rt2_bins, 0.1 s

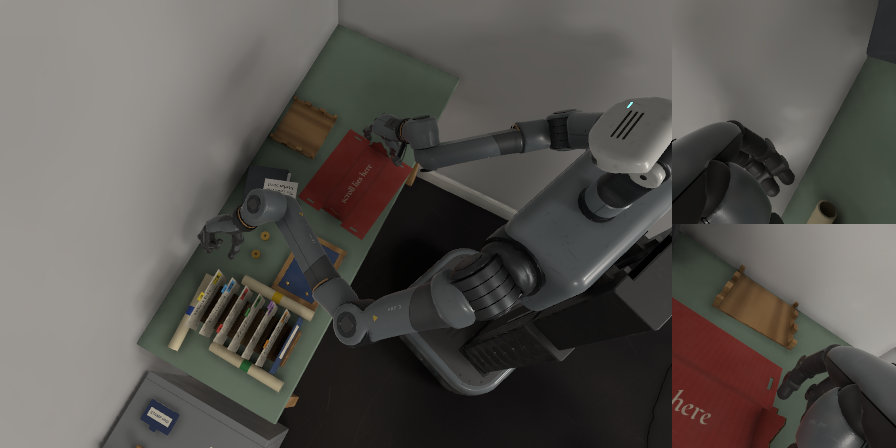R 539 1 850, 0 -2 -100, 100 10 0, 41, tips 17 7 121, 27 85 123, 6 44 74, -13 40 66. L 572 531 905, -31 54 -78, -90 -44 5, 39, tips 17 -19 124, 26 -75 125, 6 -75 124, -13 -40 67. Base. Camera 100 537 2267, 23 -19 -95, -66 -76 -1

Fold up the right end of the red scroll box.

0 128 128 120 128 128 127 157 128 131 128 128 125 128 128 128 127 128 128 127 128 128 128 128 128 128 151 128 128 128 128 128 128 128 128 128 128 128 128 128 128 128
